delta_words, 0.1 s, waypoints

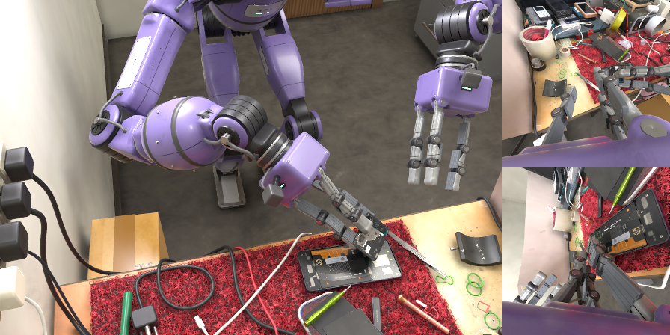R 168 659 467, 76 47 -45, -40 88 23, 1. L 297 612 528, -18 62 -77, -97 -25 3, 40. Camera 1475, 0 75 67, 100 0 0

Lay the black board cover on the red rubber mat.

R left 8 up 4 near 4 cw 3 tipright 1 close 1 L up 1 away 1
